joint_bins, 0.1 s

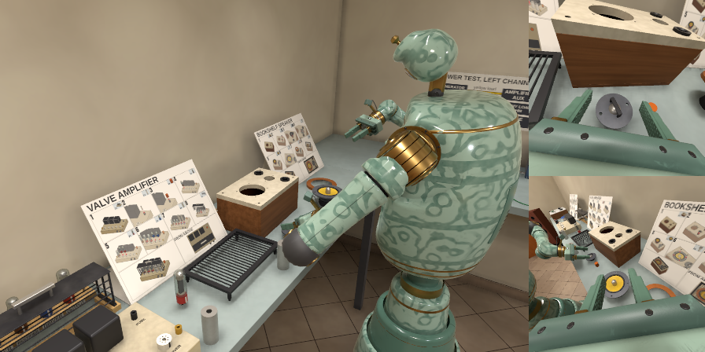R joints -4 50 32 107 -99 97 -87, 409 -382 266, 46 77 -43, 86 -51 2, 40. L joints 45 31 -94 116 2 -87 -67, 432 49 62, 84 -23 -49, -27 -96 -1, 84. Torso joints 359. Base. Camera -106 1066 735, 50 -77 -40, -84 -55 0

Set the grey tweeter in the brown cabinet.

128 128 128 128 128 128 128 93 127 126 126 121 119 134 132 194 128 128 128 128
